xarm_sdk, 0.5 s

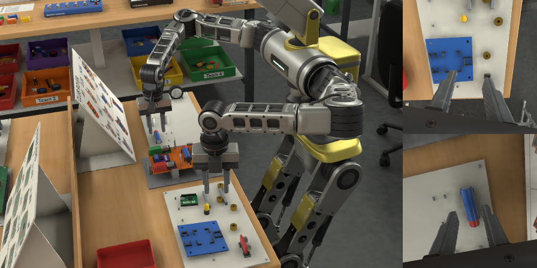R 468 -204 42, 0 0 -100, 100 -8 0, 34. L 436 317 151, 0 0 -100, -94 34 0, 38. Base. Camera 769 1293 948, -25 -81 -53, -95 32 -5
right.set_servo_cartesian([468.0, -204.2, 41.9, 180.0, -0.1, 85.4])
right.set_gripper_position(260)
left.set_servo_cartesian([436.3, 316.7, 150.6, -180.0, -0.1, -109.9])
left.set_gripper_position(293)
base.move(0.0, 0.0, 0.0)

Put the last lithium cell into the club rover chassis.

right.set_servo_cartesian([469.3, -204.2, 18.7, 179.9, -0.1, 84.9])
left.set_servo_cartesian([436.5, 316.9, 150.5, -180.0, -0.1, -109.9])
base.move(0.1, 0.0, 0.0)
